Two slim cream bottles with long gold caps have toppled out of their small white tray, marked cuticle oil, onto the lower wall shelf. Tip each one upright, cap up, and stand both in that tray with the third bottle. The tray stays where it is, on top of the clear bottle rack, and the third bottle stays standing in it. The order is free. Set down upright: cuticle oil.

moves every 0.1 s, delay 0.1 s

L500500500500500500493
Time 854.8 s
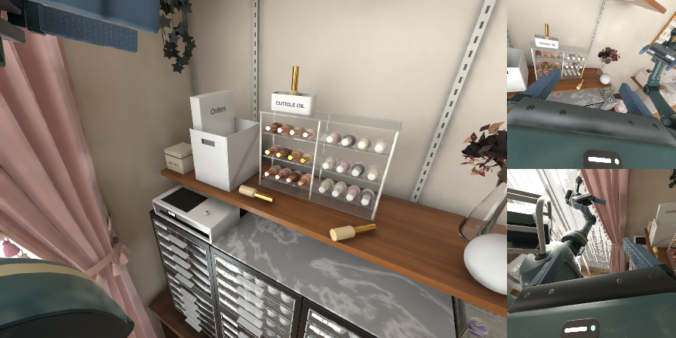C527 R556492279403518519519501598110e618550237 L477496306584522549552490415110e390540307

L501504504500501501500
L501511511500502502491
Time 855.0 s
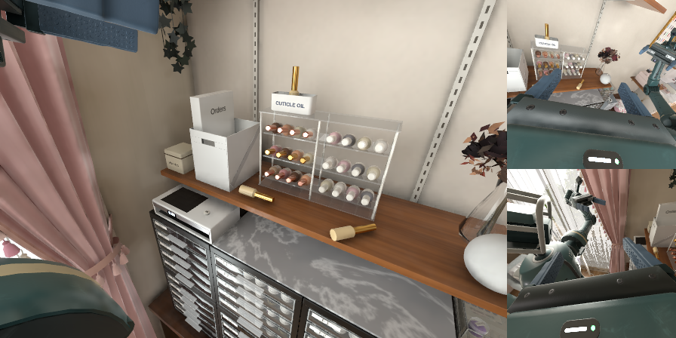C527 R556492279403518519519501598110e618550237 L477496306584522549552491415103e390540307

L503518518500505505500
L505523524500510509493
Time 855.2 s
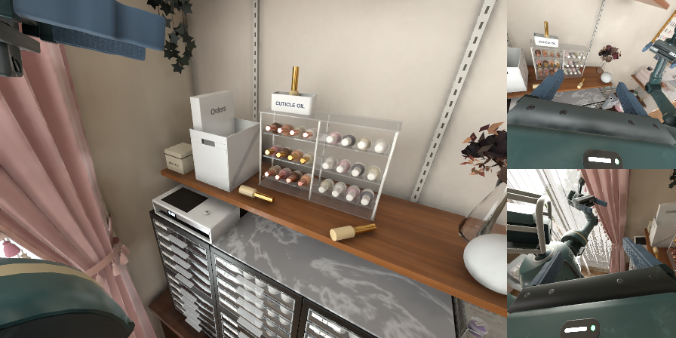C527 R556492279404518519519501598110e618550237 L478499309585524547550492414097e393543311

L507526526500512512500
L509527527501513514493
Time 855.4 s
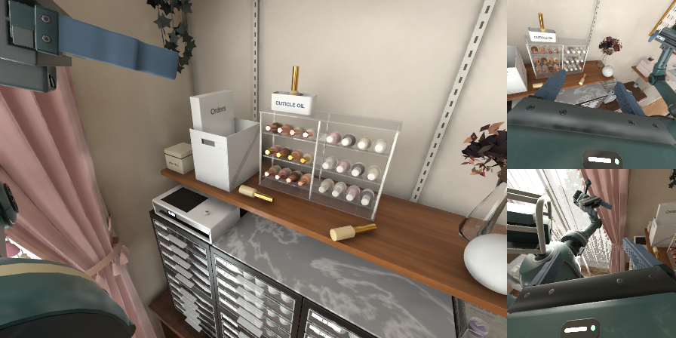C527 R556492279404518519519501598110e618550237 L479505314587531539542495409090e398549317

L511526527502513514500
L513525528502512514493
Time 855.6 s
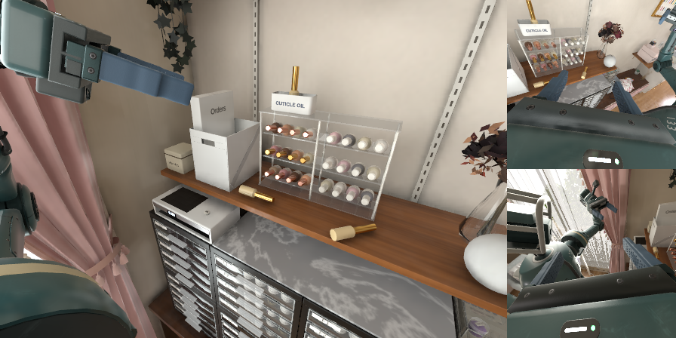C527 R556492279404518519519501598110e618550237 L481510320586540531533501406083e402554320

L517522528503512514500
L519520527504511514500e499484501
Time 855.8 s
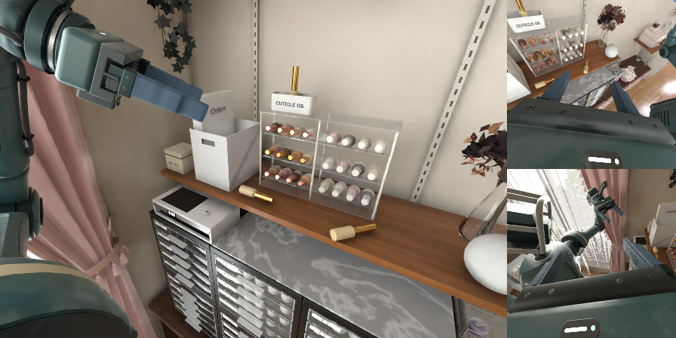C527 R556492279404518519519501598110e618550237 L485516326584549523523505403076e403556321

L521517526504510514493e514486514
L525515526505510514500e534491527
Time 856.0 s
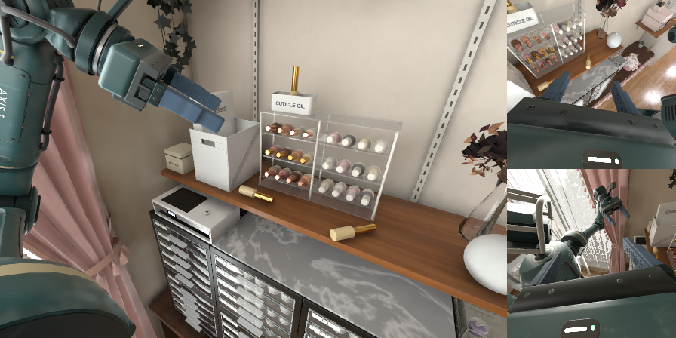C527 R556492279404518519519501598110e618550237 L489521332580557518514510402072e403553321

L528514525505510515494
L530512523505510516500
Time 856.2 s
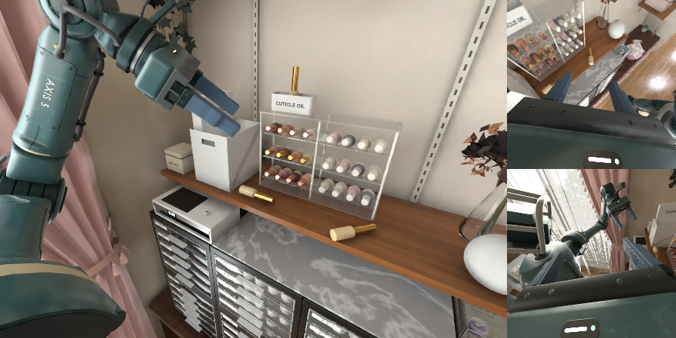C527 R556492279404518519519501598110e618550237 L495524338575565513505515401065e410551327

L530511522506509516493e540484521
Re500500500 L530510522506508516500e531477513
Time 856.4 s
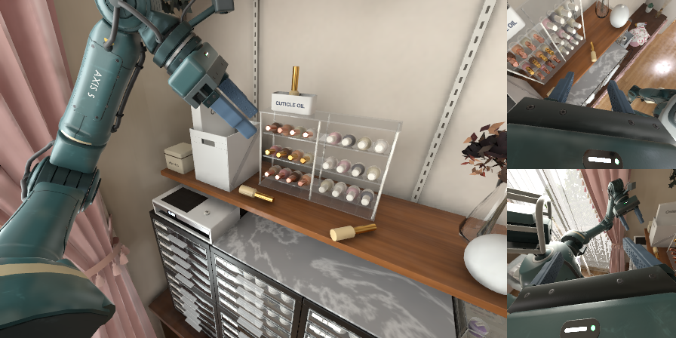C527 R556492279404518519519501598110e618550237 L502526343567574510495519402059e421549333

L529511523507507516493e529476510
L528513524507507516500e526477507
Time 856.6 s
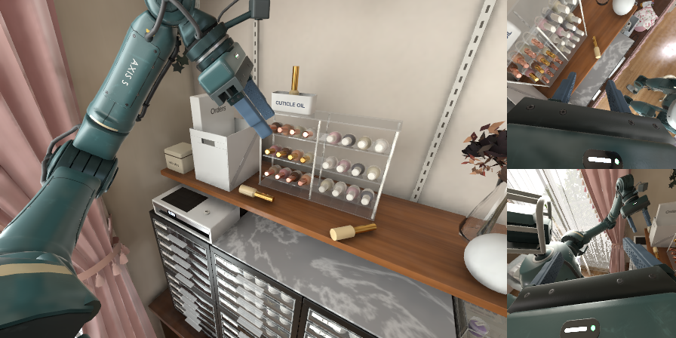C527 R556492279404518519519501598110e618550237 L508528348557581510486522403052e428544336

L524518525506507516493e522478504
L518523526507506516500e519480502
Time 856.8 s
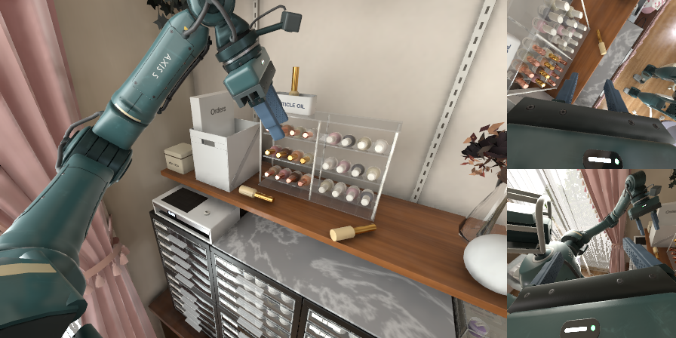C527 R556492279404518519519501598110e618550237 L514532353547587512478525406045e435539338

L511527526507505516493e515484501
L505530525507504516500e514488501
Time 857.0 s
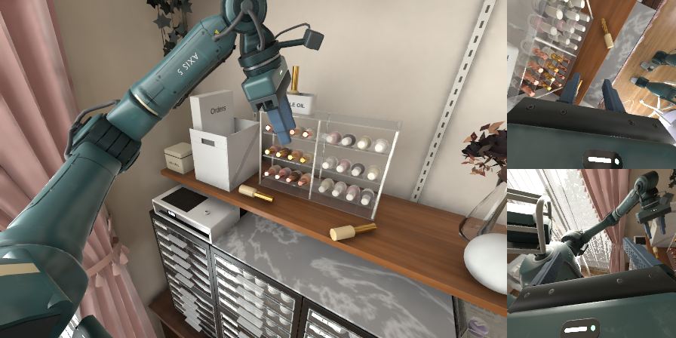C527 R556492279403518519519501598110e618550237 L518537359536592514470526408038e439534339

L500532524507504517500e510491500
L496533523506503517500e509493500
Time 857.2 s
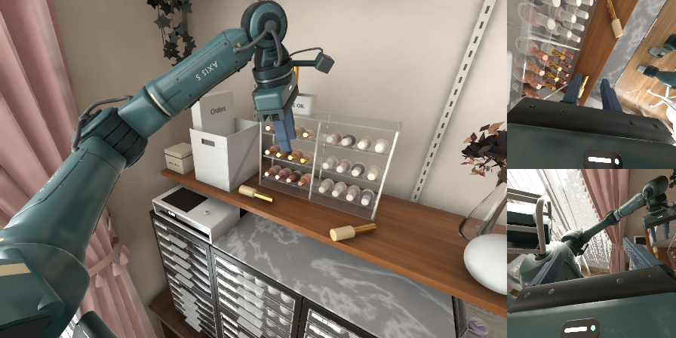C527 R556492279403518519519501598110e618550237 L519545365524595518463526411035e442531339

L493533520506503517500e510498501
L491534518506502518500e511498501
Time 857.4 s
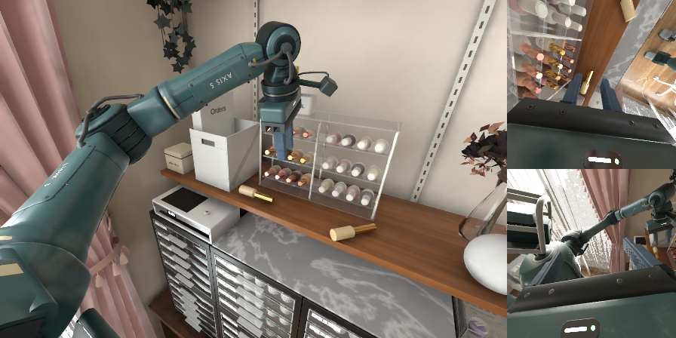C527 R556492279403518519519501598110e618550237 L517552370512597522458525413035e444530339

L489534517505502518500e509496500
L488532515505501518500e511500501
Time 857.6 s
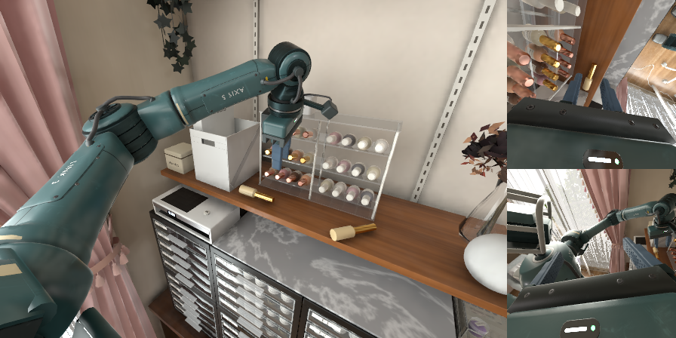C527 R556492279404518519519501598110e618550237 L515560374498596526453522415035e447529339

L489531513505500517500
L490530511504500516500e513502501
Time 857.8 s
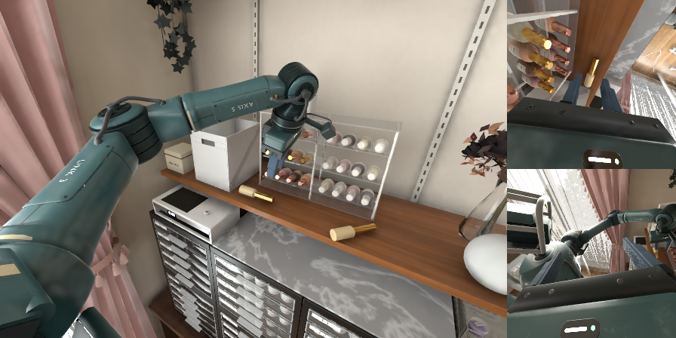C527 R556492279404518519519501598110e618550237 L513567377485594530450519416035e449529339

L492525508503500512500e510499500
L495518505502500506500e504501500
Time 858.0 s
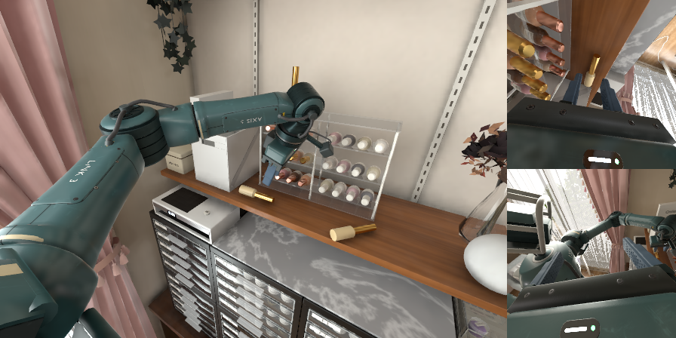C527 R556492279403518519519501598110e618550237 L510573379474591532448515416035e452530339

L497512502501500502500
hold
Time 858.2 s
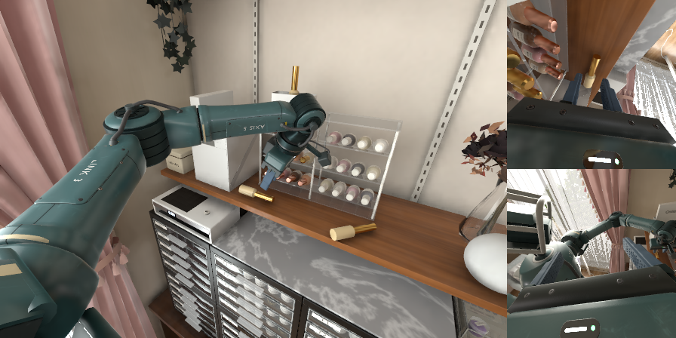C527 R556492279404518519519501598110e618550237 L509577380471590534447514416035e453530339

hold
hold
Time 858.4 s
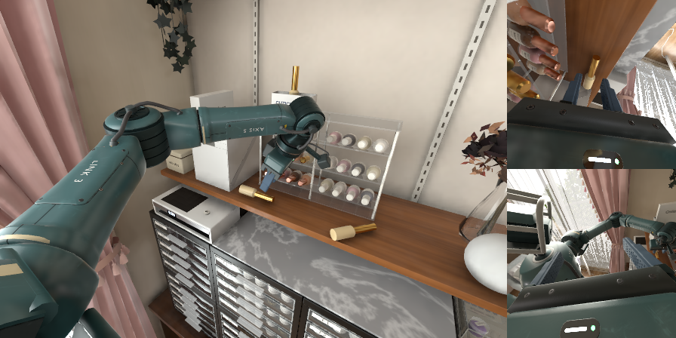C527 R556492279404518519519501598110e618550237 L509577380471590534447514416035e453530340

L500505501
L500512502
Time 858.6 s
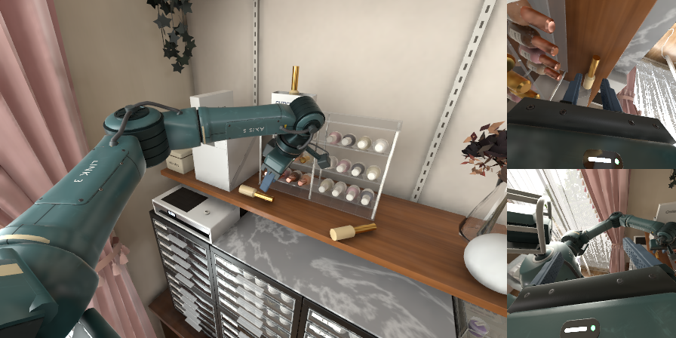C527 R556492279404518519519501598110e618550237 L509577380471590534447515416035e453530340

L498518504
L497521505
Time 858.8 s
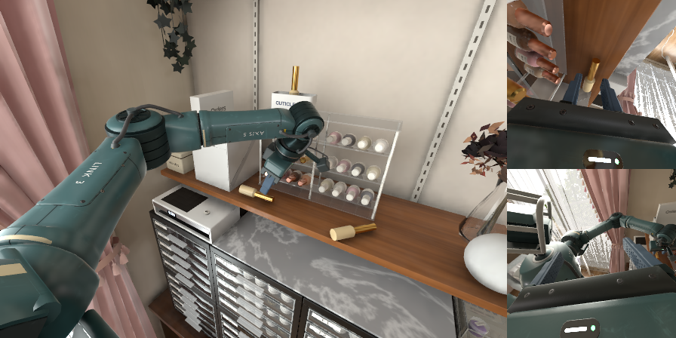C527 R556492279404518519519501598110e618550237 L509581381471590534447514416035e453531340

L497519504500501500500
L498515502
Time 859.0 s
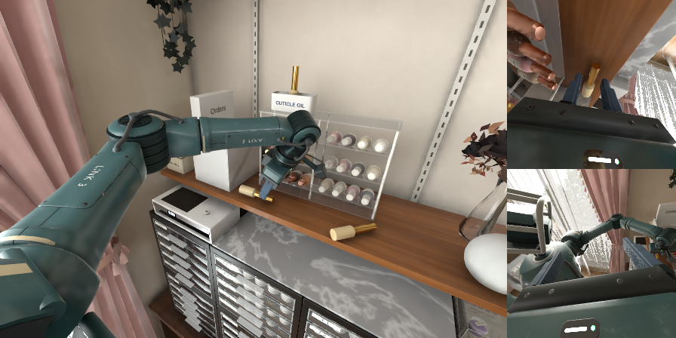C527 R556492279404518519519501598110e618550237 L508585382471590534447514416035e453533340

L499508502500500500500
L499504501
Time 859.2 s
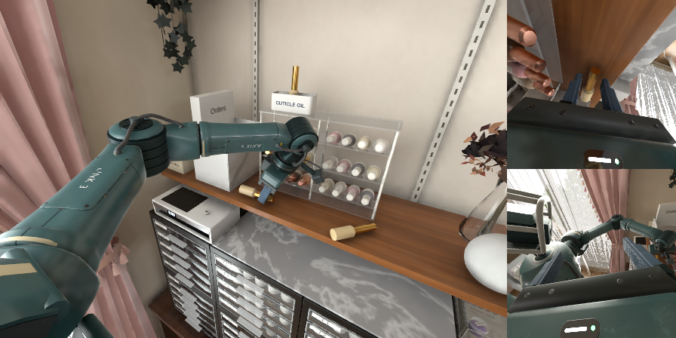C527 R556492279404518519519501598110e618550237 L508588382471590534446514417035e452535340

L500502500
hold
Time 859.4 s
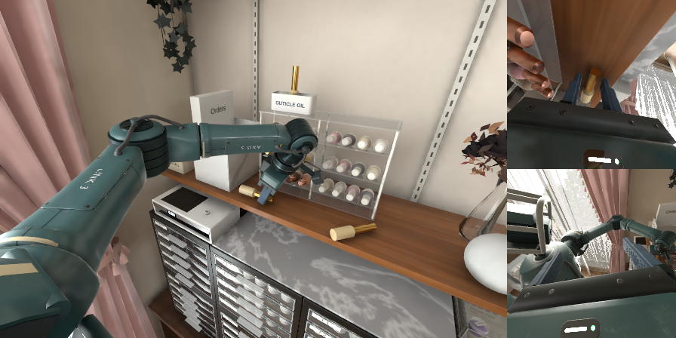C527 R556492279403518519519501598110e618550237 L508589382471590534447514417035e452535340

L500500500500500500465
hold
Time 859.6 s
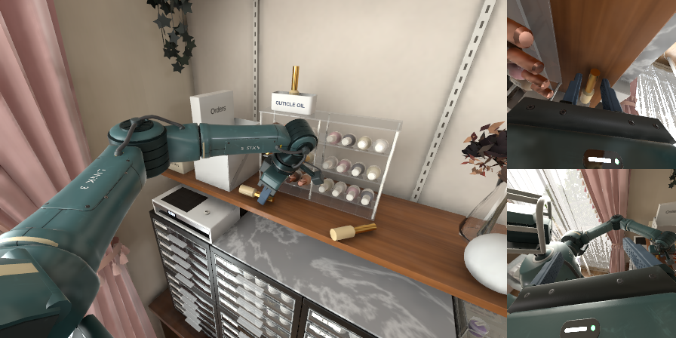C527 R556492279403518519519501598110e618550237 L508589382471590534447514417035e452536340

hold
hold
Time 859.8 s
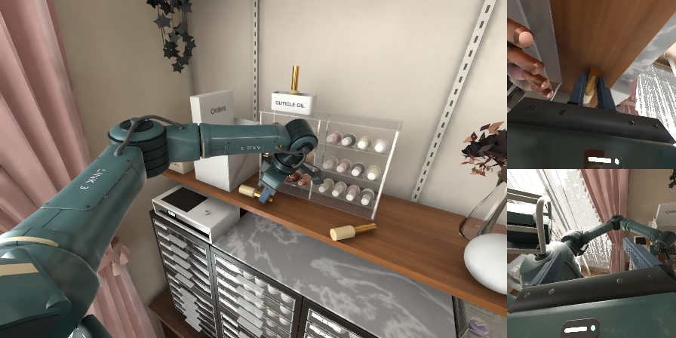C527 R556492279403518519519501598110e618550237 L508589382471590534447514417017e452536340

hold
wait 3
L500498500
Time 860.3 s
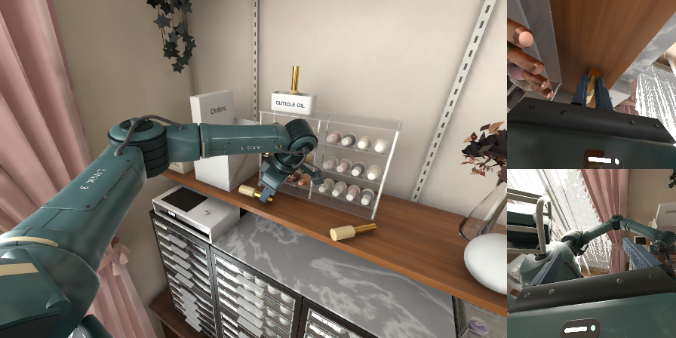C527 R556492279403518519519501598110e618550237 L508589382471590534447514417015e452536340

L501495501
L501490501
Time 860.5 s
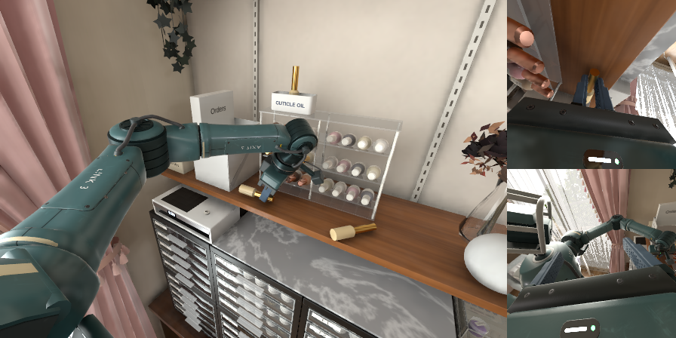C527 R556492279403518519519501598110e618550237 L508588382471590534447514417015e452535340

L501486501
L501480501
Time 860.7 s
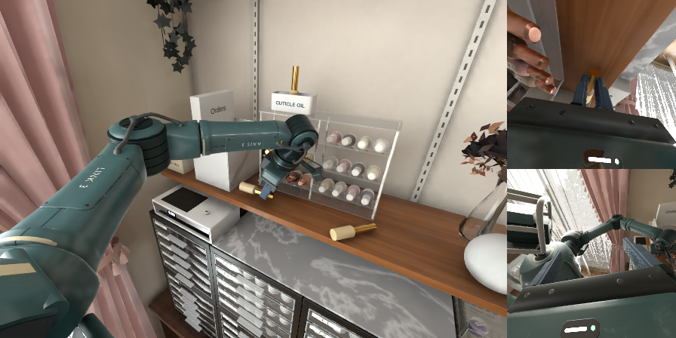C527 R556492279403518519519501598110e618550237 L508586383471590534447514417015e453535340

L501475500500500499500
L501471498500497496500
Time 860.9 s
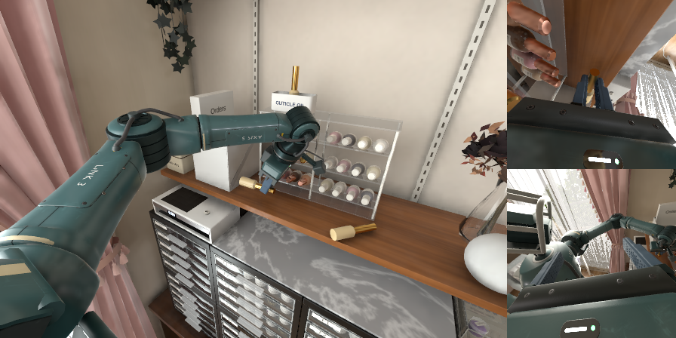C527 R556492279403518519519501598110e618550237 L508581383472590534447514417015e453533340

L500468497501494491500
L500469495502492487500
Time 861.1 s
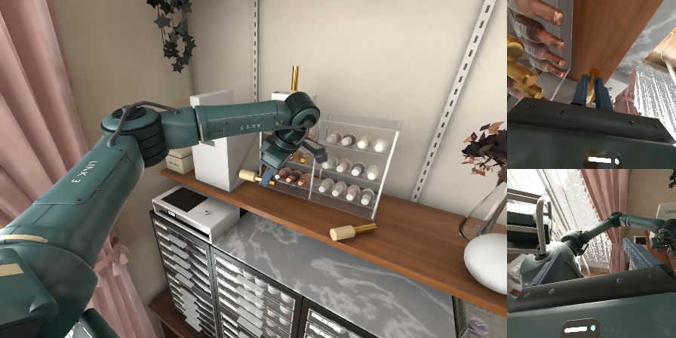C527 R556492279403518519519501598110e618550237 L509574382475591533450517415015e452530340

L499471493502491485500
L499471492501490485500
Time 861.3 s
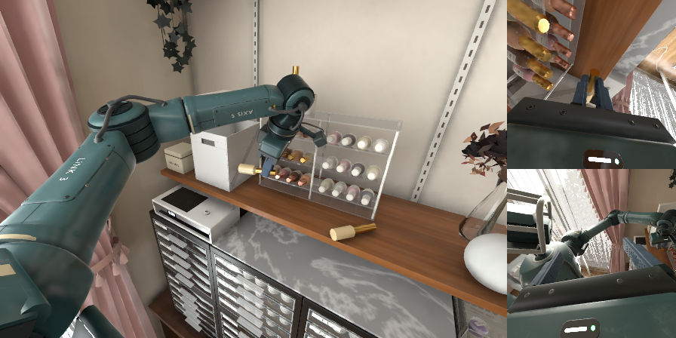C527 R556492279403518519519501598110e618550237 L509568381483593533458523412015e449528339

L500471491501490485500
L500472490502490485500
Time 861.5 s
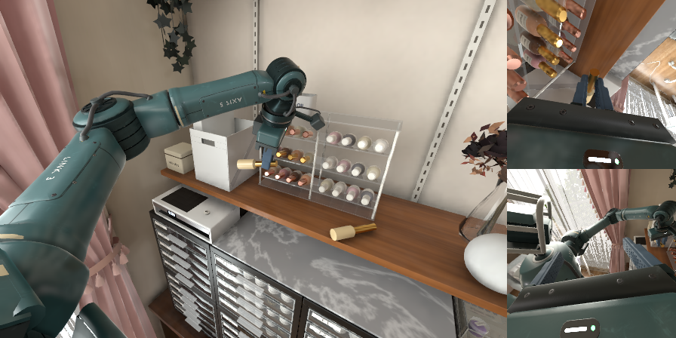C527 R556492279403518519519501598110e618550237 L508561379491594533468529410015e445527338

L499471491502490484500
L499471491501490484500
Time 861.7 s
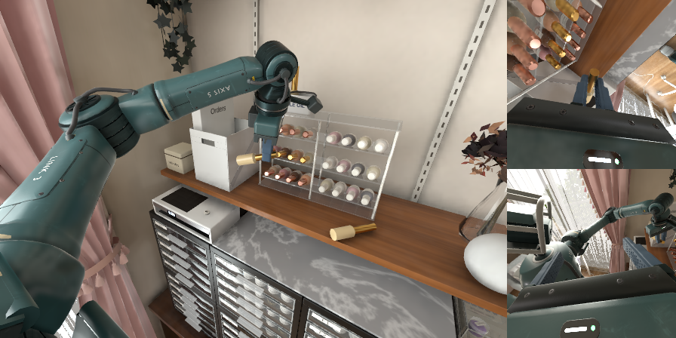C527 R556492279403518519519501598110e618550237 L508555377500594534479533408015e441526337

L500470491501490485500
L501470491502490485500
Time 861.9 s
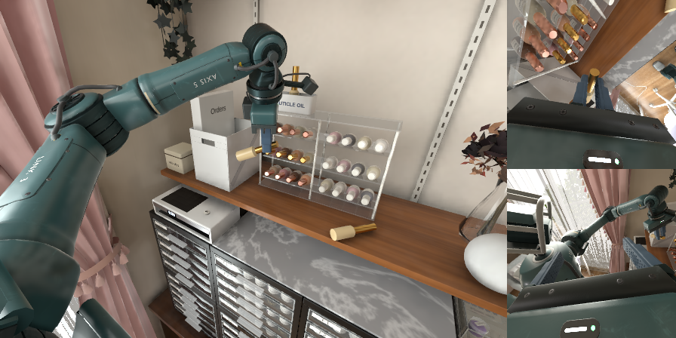C527 R556492279403518519519501598110e618550237 L508548375509593535490536407015e437525336

L501470492502490484500
L501470493502491484500e486494494
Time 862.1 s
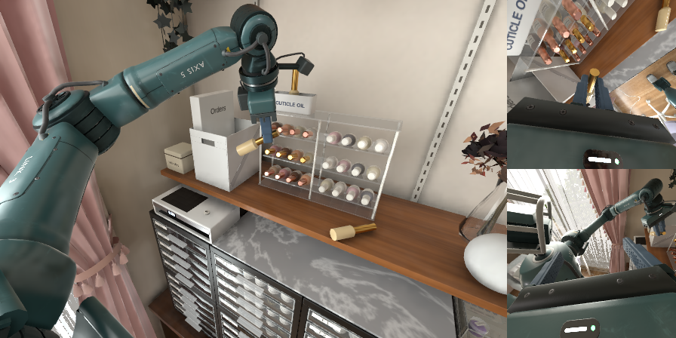C527 R556492279403518519519501598110e618550237 L508541373517591538502538408015e434524335

L502469494502490484500
L504469495501490485500
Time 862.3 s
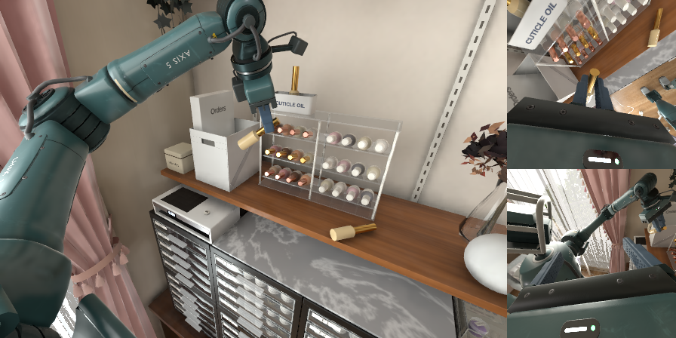C527 R556492279403518519519501598110e618550237 L509534372526588541514538409015e431523334

L505469497501490485500
L506468500502490484500
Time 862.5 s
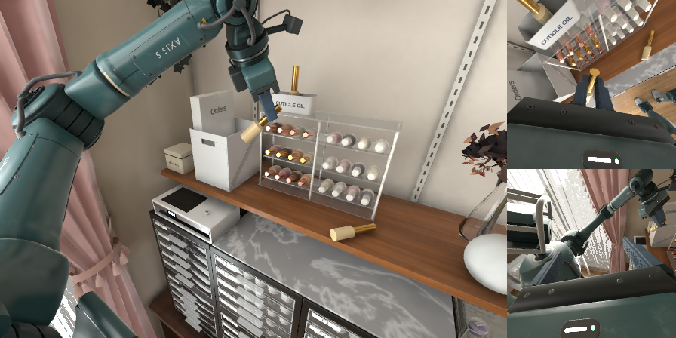C527 R556492279403518519519501598110e618550237 L510528370533584543525537410015e429522333

L507468503502490484500
L510469507502490484500
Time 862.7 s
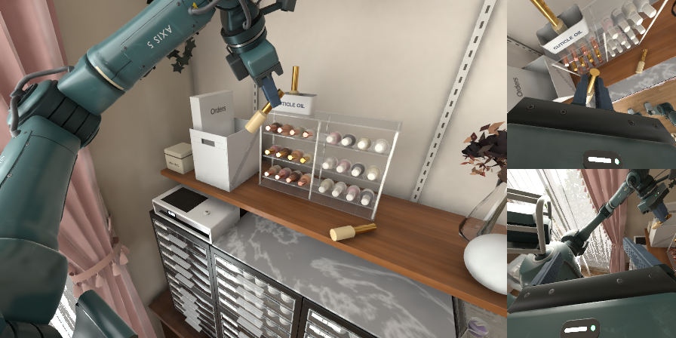C527 R556492279403518519519501598110e618550237 L511520371539579547536534413015e429521333

L513472510502490485500
L516474513502491485500
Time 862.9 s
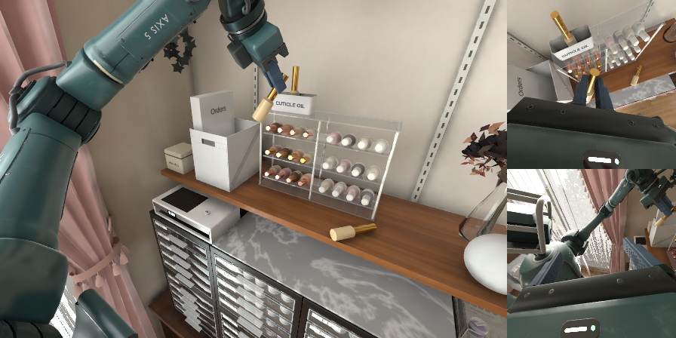C527 R556492279403518519519501598110e618550237 L513514372545573552547530417015e430520332

L517477517502490484500
L518481521502490484500
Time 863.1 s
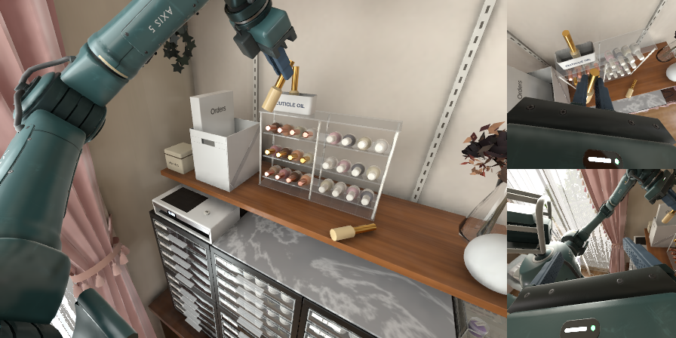C527 R556492279403518519519501598110e618550237 L517508375549567556556525421015e432518333

L519484523502490484500
L518488525502490484500
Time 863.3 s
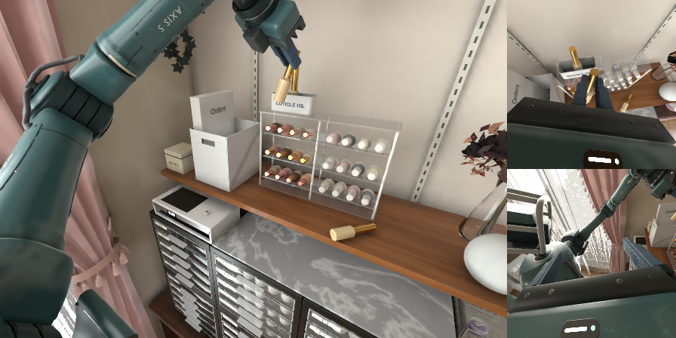C527 R556492279404518519519501598110e618550237 L521504380553560560564518426015e434518333

L518491526502490485500
L517493524502491486500e511501503
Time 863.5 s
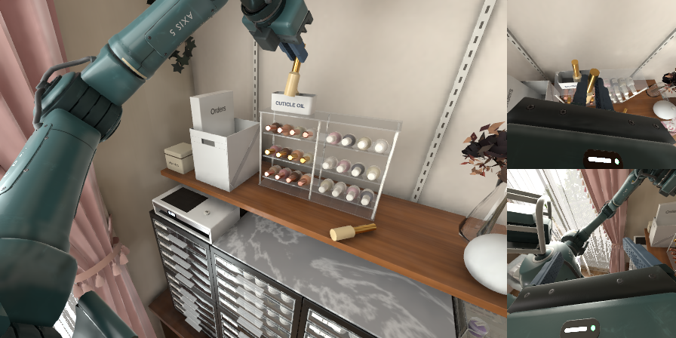C527 R556492279404518519519501598110e618550237 L525502386555553565572511431015e437518334

L515496522502492488500e509501502
L511498518502494492500
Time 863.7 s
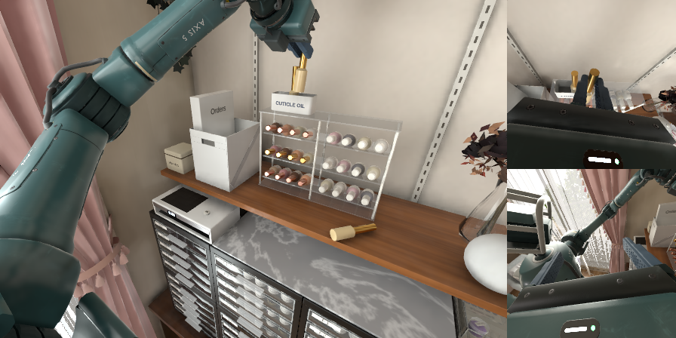C527 R556492279404518519519501598110e618550237 L529500391555546569577504436015e440519335

L507499512501497496500
L503499506
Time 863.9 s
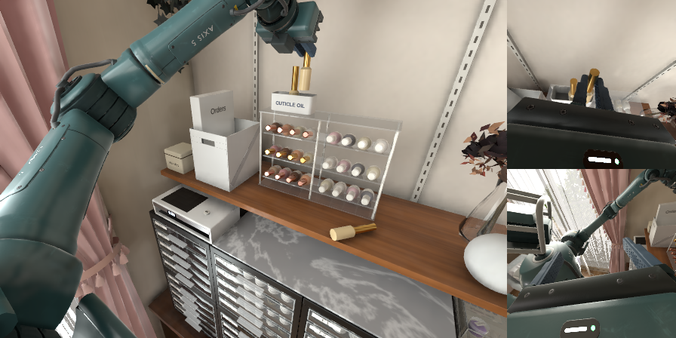C527 R556492279404518519519501598110e618550237 L531500395555543572579500439015e442519335

hold
hold
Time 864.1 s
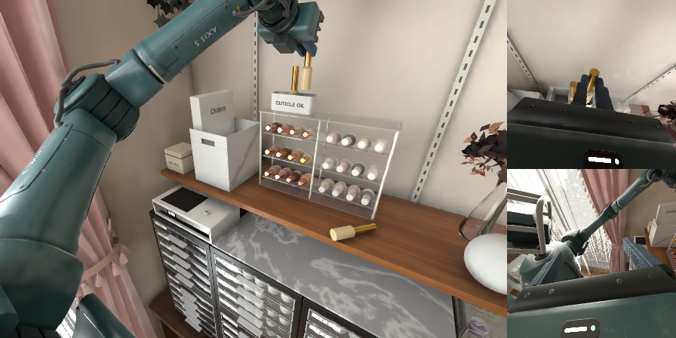C527 R556492279404518519519501598110e618550237 L532500396555542572579500439015e443519336

hold
L502501501
L504502503
